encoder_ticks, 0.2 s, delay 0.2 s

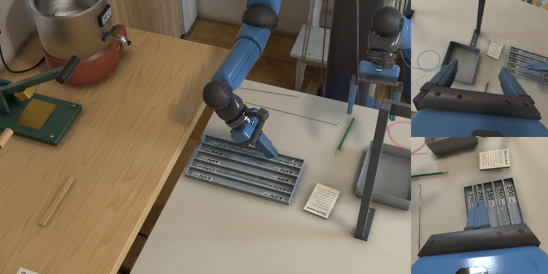R joints 6 29 70 40 -97 95, 615 -125 66, 5 64 -77, 100 -8 -1, 0. L joints -19 7 128 -13 -98 -165, 536 110 198, 63 2 -78, 3 -100 0, 94. Torso joints 665. Camera 1756 120 1453, -62 -23 -75, -29 96 -5
2112,2374,2839,2504,944,3127,0,1830,2132,3499,1900,937,165,94,665

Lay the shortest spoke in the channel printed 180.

2111,2436,2717,2497,994,3085,0,1830,2132,3499,1900,937,165,94,665
